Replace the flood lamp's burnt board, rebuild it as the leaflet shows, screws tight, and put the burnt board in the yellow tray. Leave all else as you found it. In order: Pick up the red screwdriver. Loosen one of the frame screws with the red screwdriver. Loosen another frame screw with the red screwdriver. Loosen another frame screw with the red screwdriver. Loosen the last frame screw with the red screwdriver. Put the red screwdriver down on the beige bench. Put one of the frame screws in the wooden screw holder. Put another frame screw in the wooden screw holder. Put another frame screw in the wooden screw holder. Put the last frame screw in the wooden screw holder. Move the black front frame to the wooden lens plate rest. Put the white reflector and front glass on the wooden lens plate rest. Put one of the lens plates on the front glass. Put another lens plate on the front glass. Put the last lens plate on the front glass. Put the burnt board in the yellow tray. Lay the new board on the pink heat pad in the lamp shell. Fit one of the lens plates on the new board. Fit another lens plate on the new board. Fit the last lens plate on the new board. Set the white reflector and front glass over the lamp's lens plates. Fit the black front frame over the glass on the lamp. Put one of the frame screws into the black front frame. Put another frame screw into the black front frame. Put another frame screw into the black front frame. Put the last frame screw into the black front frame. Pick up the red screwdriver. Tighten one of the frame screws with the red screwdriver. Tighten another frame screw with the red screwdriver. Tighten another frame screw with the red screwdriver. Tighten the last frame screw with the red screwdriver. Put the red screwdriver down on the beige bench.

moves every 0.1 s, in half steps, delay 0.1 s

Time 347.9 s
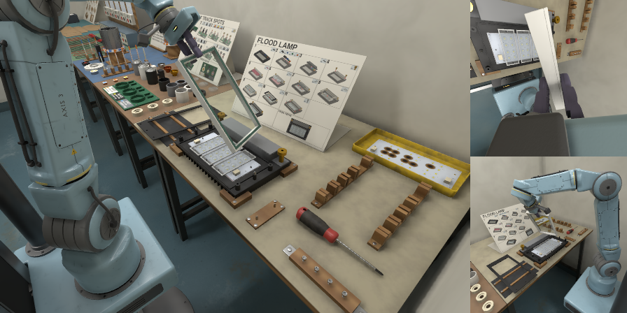C538 R473553417551578463563437455017e422508359

R533532461499536497500
R520530475497524497500
R508522490497510497500
R501510496
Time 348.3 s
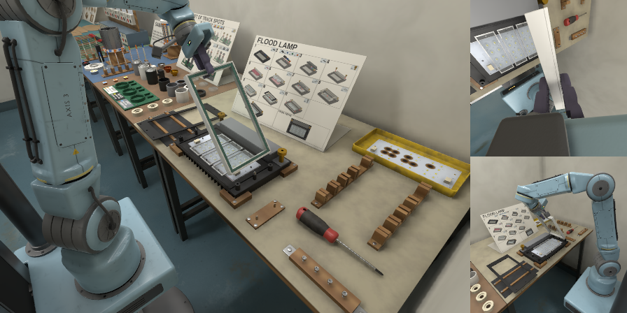C538 R480560409540578451550437440017e425509362

hold
R499498502
hold
hold
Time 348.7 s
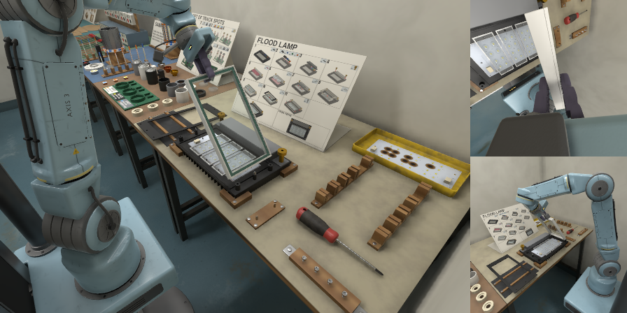C538 R480561409540577451548437440017e425509362

hold
hold
hold
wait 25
R497510501499502497500
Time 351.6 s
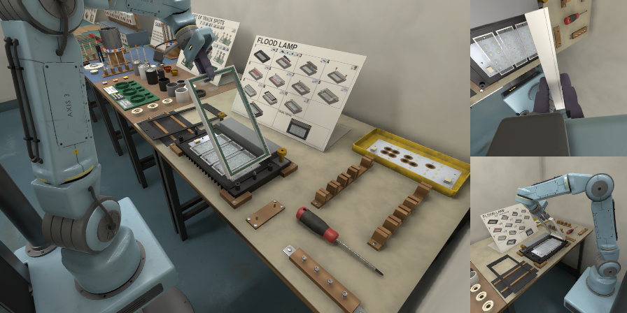C538 R480561409540577451549437440017e425509362

R495520502500504496500
R493524506500504496500
R493524508
R490524511496502494500
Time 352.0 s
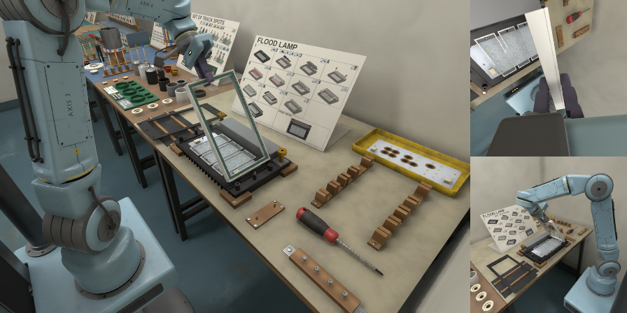C538 R479565409540577451546437438017e425510363

R486524516491500490500
R478532526482500485500e488514551
R472544535477500481500
R472550536475500480500
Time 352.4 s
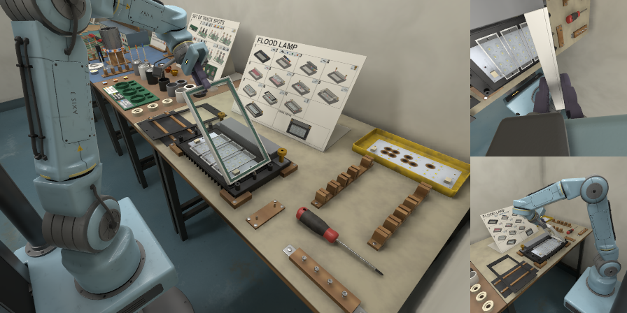C538 R476571413544570445542429443017e424511370

R476550532475500480500
R480546525478500484500
R485540518481502487500
R489536513485504488500
